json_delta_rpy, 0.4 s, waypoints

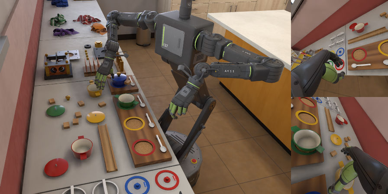R 376 -244 107, -2 -2 -100, 90 44 -3, 96, tips 15 -22 118, 21 116 119, 4 117 119, -12 117 116, -29 114 95. L 384 336 230, 0 0 -100, -100 0 0, 23, tips 15 -28 124, 24 -66 126, 6 -65 125, -10 -40 66, -21 -39 59. Base. Camera 1114 915 936, -56 -61 -56, -76 65 4

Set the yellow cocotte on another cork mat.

{"right": {"position": {"x": 22.5, "y": -111.2, "z": -7.4}, "rotation": {"roll": 0.9, "pitch": -0.2, "yaw": -27.0}, "thumb": {"thumb_x": -0.2, "thumb_y": -0.1, "thumb_z": 0.0}, "index": {"index_x": 0.1, "index_y": -0.1, "index_z": 0.0}, "middle": {"middle_x": 0.1, "middle_y": 0.0, "middle_z": -0.1}, "ring": {"ring_x": -0.5, "ring_y": 0.7, "ring_z": -0.4}, "little": {"little_x": 0.0, "little_y": 0.1, "little_z": 0.0}}, "left": {"position": {"x": -0.2, "y": -0.3, "z": 0.2}, "thumb": {"thumb_x": 0.2, "thumb_y": 0.7, "thumb_z": 0.1}, "index": {"index_x": 0.0, "index_y": 0.2, "index_z": 0.0}, "middle": {"middle_x": 0.0, "middle_y": 0.1, "middle_z": 0.0}, "ring": {"ring_x": -0.1, "ring_y": -0.4, "ring_z": -0.1}, "little": {"little_x": 0.1, "little_y": -0.2, "little_z": -0.4}}}
